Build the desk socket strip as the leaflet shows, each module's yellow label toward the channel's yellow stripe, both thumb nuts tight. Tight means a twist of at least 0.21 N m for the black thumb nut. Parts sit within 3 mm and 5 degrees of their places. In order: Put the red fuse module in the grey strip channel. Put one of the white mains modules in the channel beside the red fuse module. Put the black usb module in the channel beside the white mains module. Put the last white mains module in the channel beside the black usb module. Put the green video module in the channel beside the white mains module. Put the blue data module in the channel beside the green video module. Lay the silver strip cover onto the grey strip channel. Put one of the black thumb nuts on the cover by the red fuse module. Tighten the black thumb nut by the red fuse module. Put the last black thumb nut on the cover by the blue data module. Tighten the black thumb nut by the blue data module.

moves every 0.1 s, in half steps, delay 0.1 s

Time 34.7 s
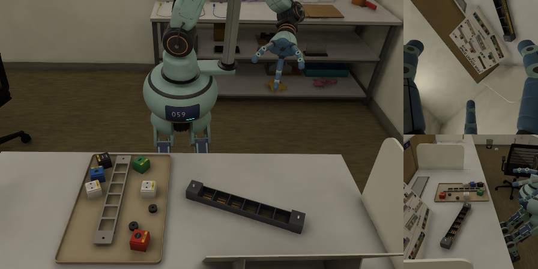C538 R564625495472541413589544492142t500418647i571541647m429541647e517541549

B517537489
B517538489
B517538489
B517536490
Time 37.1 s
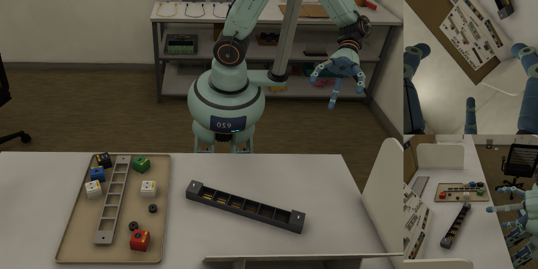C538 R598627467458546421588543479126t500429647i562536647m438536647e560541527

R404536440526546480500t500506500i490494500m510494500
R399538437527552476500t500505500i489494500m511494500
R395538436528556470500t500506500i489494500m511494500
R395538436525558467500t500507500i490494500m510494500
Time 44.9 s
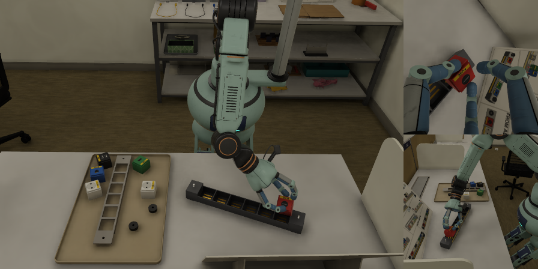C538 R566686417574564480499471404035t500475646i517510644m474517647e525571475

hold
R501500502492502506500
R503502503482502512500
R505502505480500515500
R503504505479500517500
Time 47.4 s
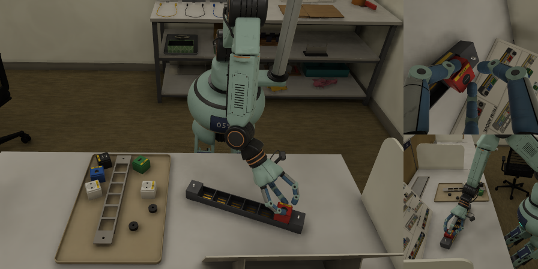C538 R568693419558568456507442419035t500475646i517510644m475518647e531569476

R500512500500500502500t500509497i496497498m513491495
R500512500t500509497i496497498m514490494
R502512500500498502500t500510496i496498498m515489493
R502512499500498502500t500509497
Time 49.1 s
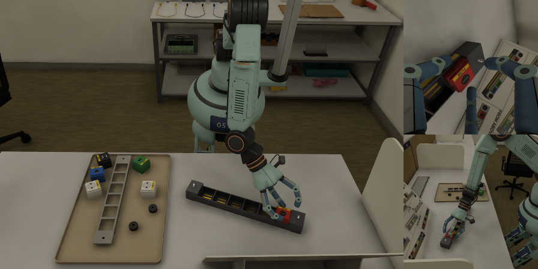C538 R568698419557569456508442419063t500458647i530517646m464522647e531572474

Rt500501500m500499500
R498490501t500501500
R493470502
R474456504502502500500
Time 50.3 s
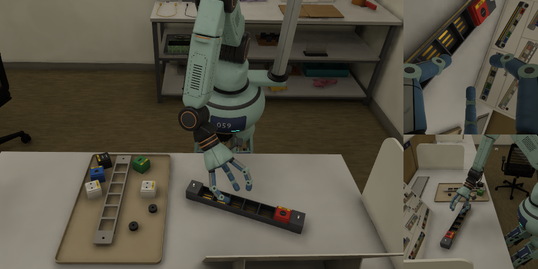C538 R527686425551571450491447416066t500459647i535520646m464521647e513562486

R380500518507520496500
R380502518507520496500
R380502517507522496500
R382500517507522496500
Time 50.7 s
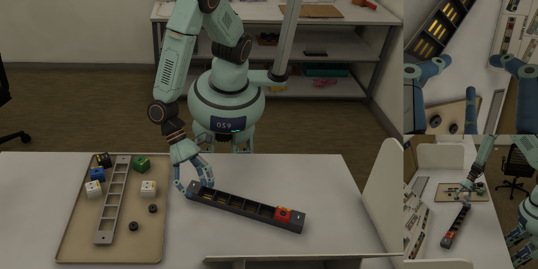C538 R501686428545572447476452415066t500459647i535520646m464521647e500563489

R381500519505522495500
R382500517505522495500
R382500517505522495500
R382500517505520495500
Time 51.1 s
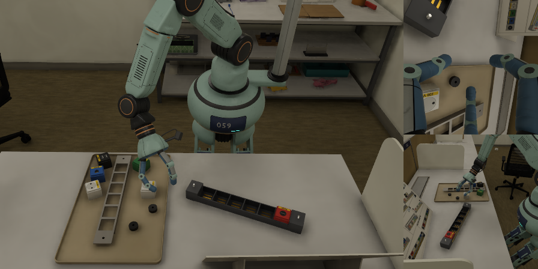C538 R472686432539572443458458419066t500459647i535520646m464521647e485567495

R380500517505520495500
R380500517505520495500
R380500518503520497500
R384502518503518497500
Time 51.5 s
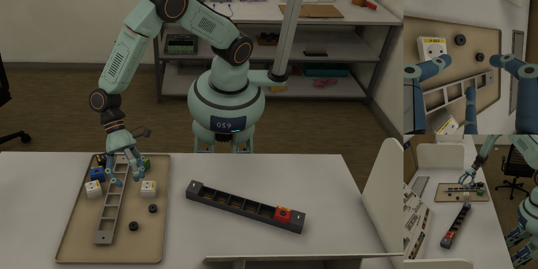C538 R448686435534573440447463424066t500459647i535520646m464521647e476571498

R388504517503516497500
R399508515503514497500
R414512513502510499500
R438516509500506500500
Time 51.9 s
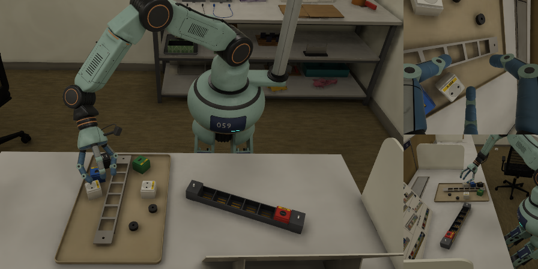C538 R423687439530573439438466430066t500459647i535520646m464521647e463582503

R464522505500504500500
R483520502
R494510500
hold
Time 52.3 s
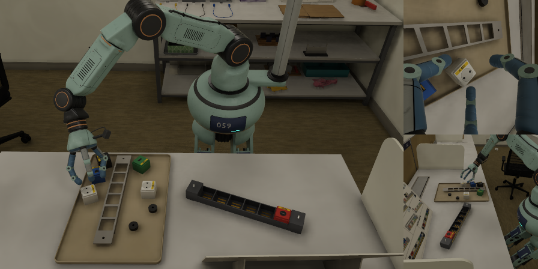C538 R418691440529573438436467430066t500459647i535520646m464521647e460587503

hold
hold
R492494482494500499500
R487492464491498496500
R487500464491498496500
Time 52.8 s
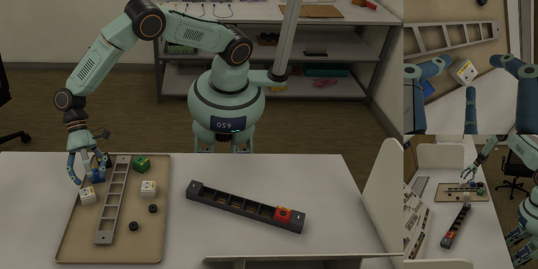C538 R417690438529572437436465431066t500459647i535520646m464521647e459588503

R491508473493498496500
R495508486
hold
hold
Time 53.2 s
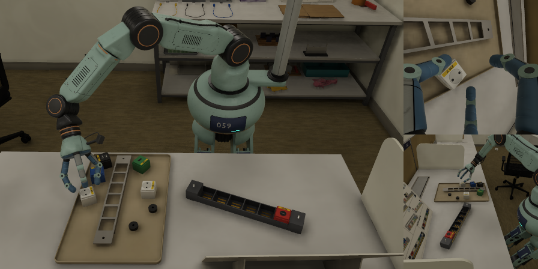C538 R415691432532568434436464432066t500459647i535520646m464521647e457594502

hold
R500514500
R498526500
R498530500
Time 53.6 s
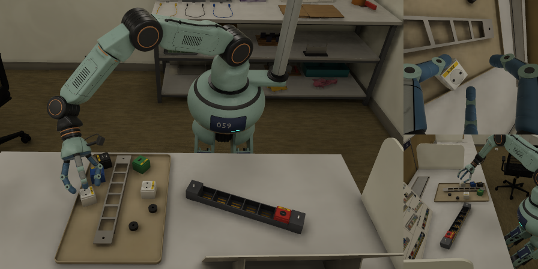C538 R415694432532568434436464432066t500459647i535520646m464521647e457596501

R500530500t500506500i495497500m505497500
R500526500t500512500i490494500m511494500
R500516500500500502500t500513500i490494500m511494500
R500508500t500513500i490494500m511493500
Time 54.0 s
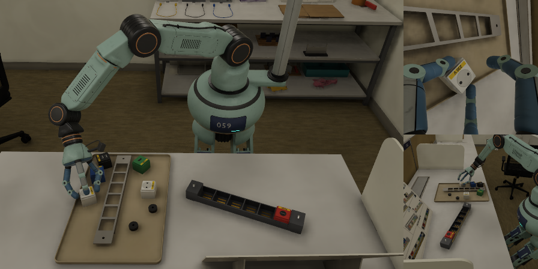C538 R415699432532568434437464432048t500468647i527516646m472518647e455600501

Rt500499499i490494500m499499499
Ri490494500
Rt500507498i499499499m506493497
Rt500513498i496498497m512491497
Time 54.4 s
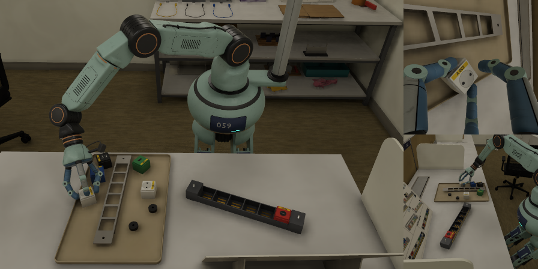C538 R415699432531568434437463432042t500468647i518510647m471519647e455600501

Rt500517496i493496495m517488495
Rt500515495i492495495m517486493
Ri495497497m515484493
Rm513482493
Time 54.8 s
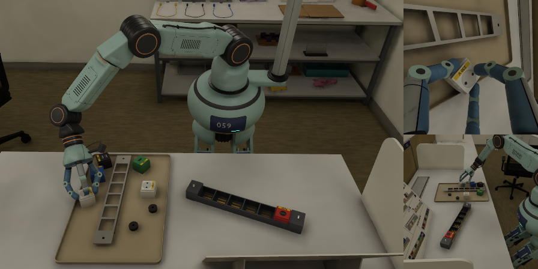C538 R415699432531568434437463432033t500472647i511506641m476522647e455600501

hold
hold
R502478500m512481494
R508454500
R532434498499496498500
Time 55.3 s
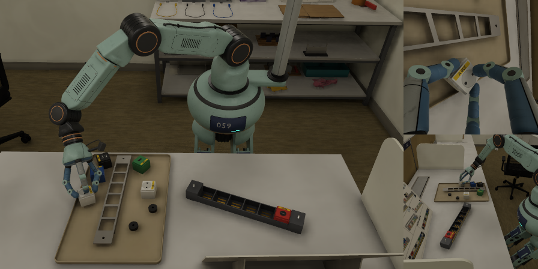C538 R415696432531568434437463432032t500472647i510506641m476522647e456599501

R557428494499490498500
R587444490500486498500
R611464487501484496500m512480493
R621484488500482494500
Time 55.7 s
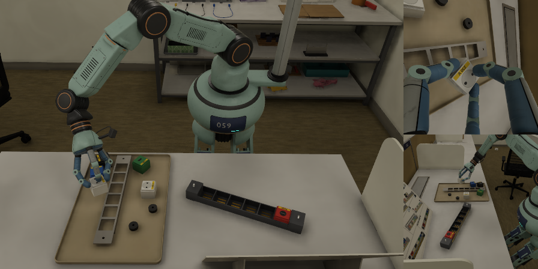C538 R433683430538567437442464427032t500472647i510506641m475521647e466582499

R625494487500480494500
R627500487500478494500
R625502487500476494500
R627502487500476494500
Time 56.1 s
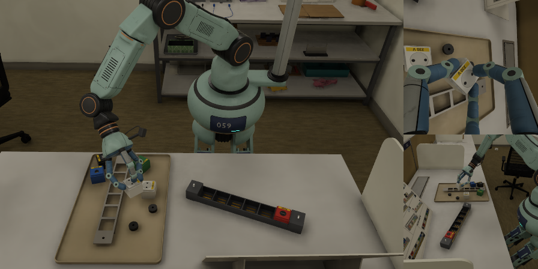C538 R457682428548566442450465420032t500472647i510506641m475521647e474576496

R625500487502476492500
R621500488502476492500m512480494
R623500486500476494500
R625500487500476494500
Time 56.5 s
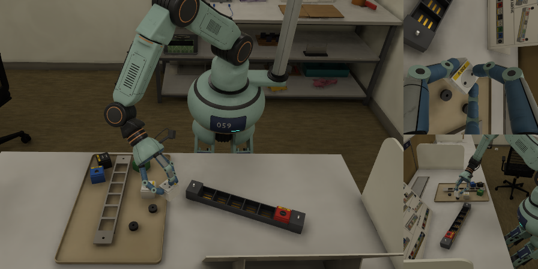C538 R484682426560563452464468413033t500472647i510506641m474520647e484572490

R625500487501476494500
R625500487501476494500
R623500486501478494500
R625500489501480494500
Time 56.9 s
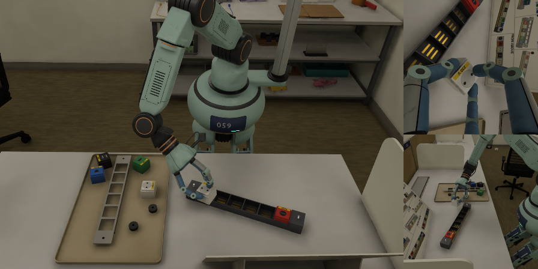C538 R515682423571561465480470407033t500472647i510506641m473520648e498570483

R625500487501480494500
R619502487501482494500
R617504489501484496500
R598508490501488496500
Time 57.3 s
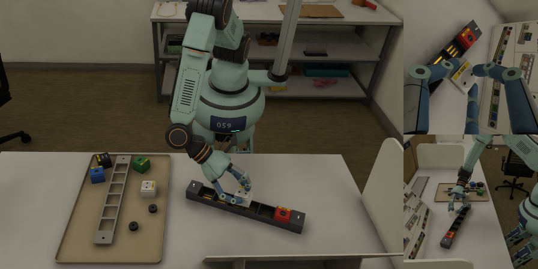C538 R542682421577559476491472405033t500472647i510506641m473520648e510571478

R579514491501492496500
R553520495500496498500
R530522497500498500500
R511514499
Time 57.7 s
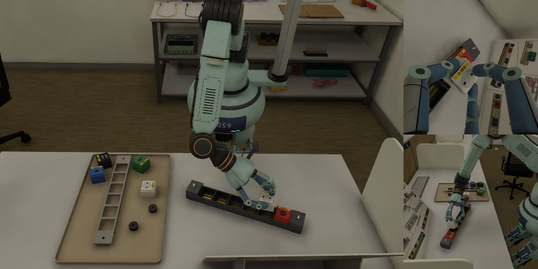C538 R554686420579558479495472404033t500472647i510506641m473520648e516574474

hold
hold
hold
R500504500
R501510502501502502500
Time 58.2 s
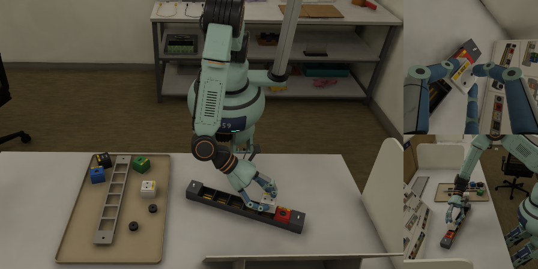C538 R555687420579558479495472404033t500472647i510506641m473520648e516575474

R501512502
R501510502501502502500
R502510500501504504500
R502510500
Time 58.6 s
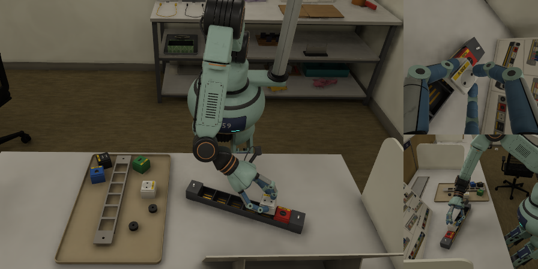C538 R555690421577560478494473404033t500472647i510506641m473520648e517575473

R500510500
R498512501
R498512501
R500510500
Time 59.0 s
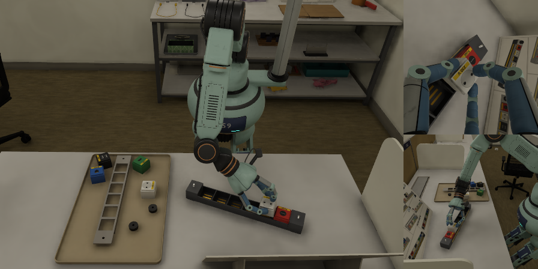C538 R555692421576561478494473404033t500472647i510506641m473520648e517577472

R498508500
R494504500
R494502500500500502500
R497502497497500503500m513480493
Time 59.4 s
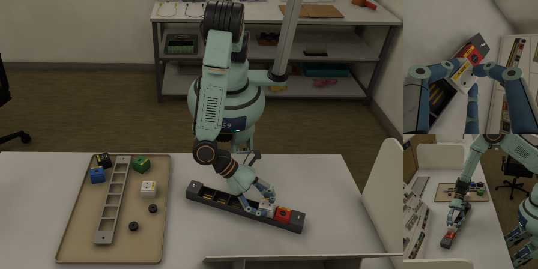C538 R554693421576561478494473404033t500472647i510506641m473520648e516577472

R502502499494500509500
R505504503490500514500
R507506504488500515500
R507506504488500513500
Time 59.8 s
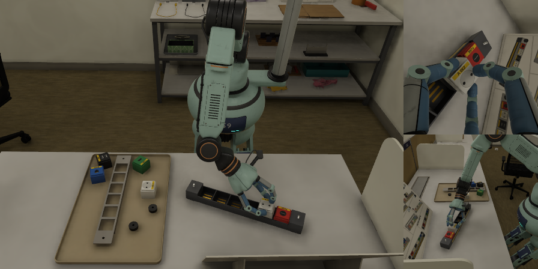C538 R555694421572565474496467406033t500471647i510506641m473519648e518576473

R505508503491500510500
R502508500
R500510498
R500510500
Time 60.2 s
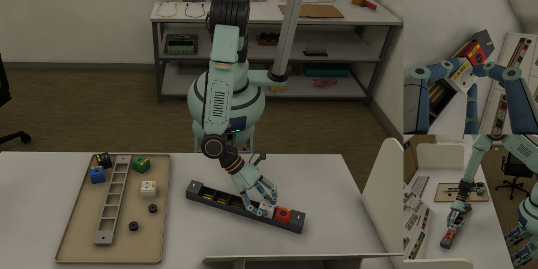C538 R555696421568568471498462407033t500471647i510506641m473519648e520574474

R502512500
R502512500
R502510500
R502506500
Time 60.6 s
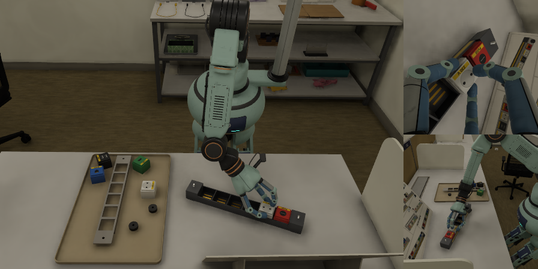C538 R556699421568568471498463407033t500471647i510506641m473519648e520576472

R500504500
hold
hold
R500500500
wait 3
Rt500511496m512489495
Rt500504499m504495499
Rt500499500i501501500m499500500
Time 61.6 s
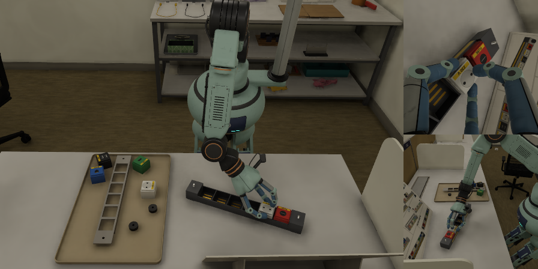C538 R556699421568568471498462407033t500471647i510506641m473520648e520576472

Rt500496500i503502500m497501500
Rt500495500i505503501m495501500
Rt500487499i519511504m488504499
Rt500490500i520511505m491502499
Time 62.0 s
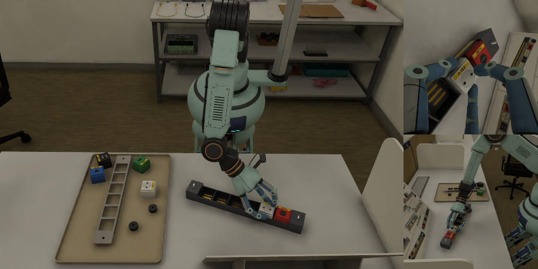C538 R556699421568568471498463407040t500468647i513507641m470521648e520576472

Rt500494500i517510504m497499499
hold
Rt500501500i505503501
R500498500
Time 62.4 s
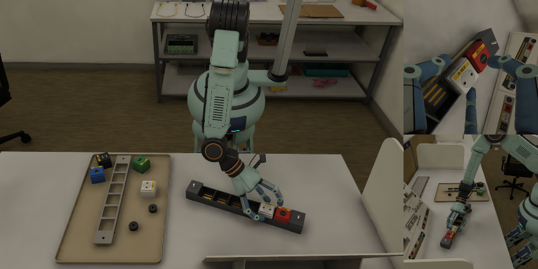C538 R556699421568568471498462407066t500458647i533519646m463522647e520576472

R498482501m501499500
R488462505500498500500
R463448515500488500500
R436446525502474500500
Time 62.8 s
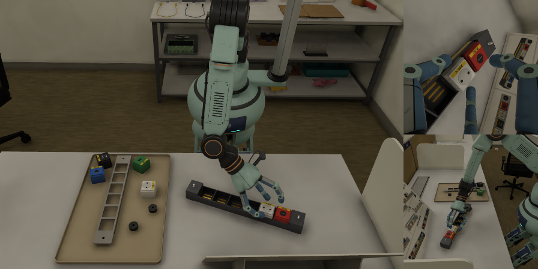C538 R554693422568568472500462407066t500459647i535520647m464521647e518571476

R411460533501464502500
R393478538501456502500
R386492543502448500500
R385500545501444502500
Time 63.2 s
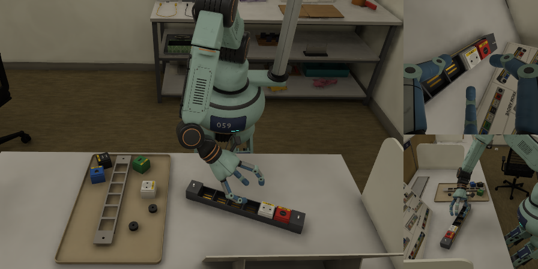C538 R537686429572568489522462410066t500459647i535520647m464521647e510570479

R385502545501440502500
R387502545501438502500
R385502545501436502500
R386502543501434504500
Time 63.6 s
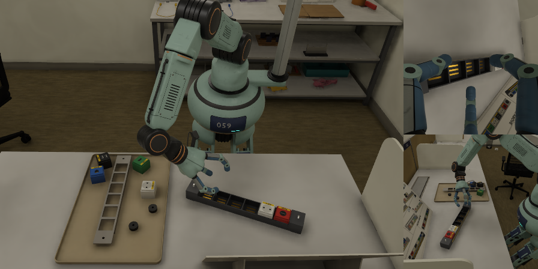C538 R510686441568569523562463431066t500459647i535520647m464521647e497580476

R388502543501432504500
R390500544501430502500
R389500546501430502500
R391502546500432502500
